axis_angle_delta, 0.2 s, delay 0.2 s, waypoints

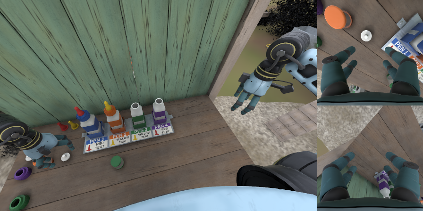R 344 -410 240, 0 1 -100, -73 68 0, 67, tips 19 -42 131, 19 42 131, -19 42 131, -19 -42 131. L 365 344 100, 0 -1 -100, 64 -77 1, 64, tips 18 40 131, 19 -40 131, -19 -40 131, -19 40 131. Base. Camera 125 -18 613, 60 -15 -79, -24 -97 0

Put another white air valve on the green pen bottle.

right position: 0.0 -0.1 0.0; gripper: 6.8; thumb: 0.0 -0.1 0.0; index: 0.0 0.0 0.0; middle: 0.0 0.0 0.0; ring: 0.0 0.0 0.0
left position: 0.1 1.8 -2.5; rotation: 0.53 -0.04 0.85 0.8; gripper: 6.5; index: 0.0 0.0 0.0; middle: 0.0 0.0 0.0; ring: 0.0 0.0 0.0
base: -0.1 0.0 0.0
